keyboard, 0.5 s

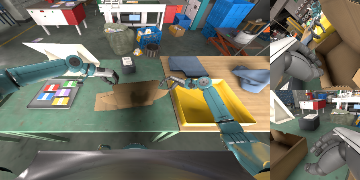R 189 485 367, -70 69 -16, -28 -7 96, 29, tips 15 25 125, 21 68 126, 4 70 125. L -127 427 357, 28 96 6, -94 28 -19, 4, tips 15 -36 124, 21 -57 125, 4 -54 126. Base. Head 0 54. Camera 1377, 0 81 58, 100 0 0

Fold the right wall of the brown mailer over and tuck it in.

R> a6 r11 s3 i7 q16 l10 x10 thumb 1 6 -1 index 0 -7 -1 middle 0 -3 -1 L> a108 f20 s24 i3 q9 l10 x4 thumb 0 -11 -3 index -1 9 -3 middle 0 5 -2
